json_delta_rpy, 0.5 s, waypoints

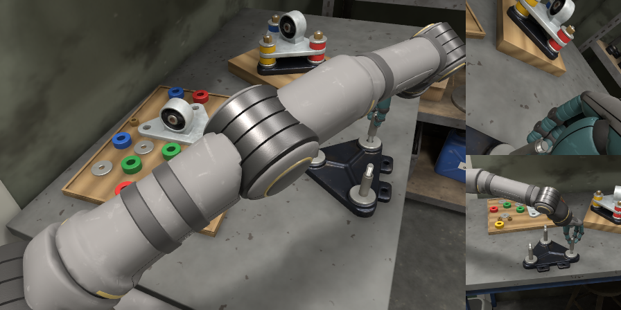R 629 -240 86, 1 1 -100, 92 38 1, 8, tips 12 28 105, 20 49 106, 5 49 106. Base. Camera 12 -246 516, 66 34 -67, 41 -91 -6

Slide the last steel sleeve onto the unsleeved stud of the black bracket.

{"arm": {"position": {"x": 0.2, "y": -0.1, "z": -17.4}, "grip": 0.00, "thumb": {"thumb_x": 1.4, "thumb_y": 8.5, "thumb_z": -2.9}, "index": {"index_x": -1.1, "index_y": -3.0, "index_z": -1.1}, "middle": {"middle_x": 0.0, "middle_y": -3.0, "middle_z": -2.0}}, "base": {"forward": -0.1, "left": -0.1, "turn_left": 0.0}}
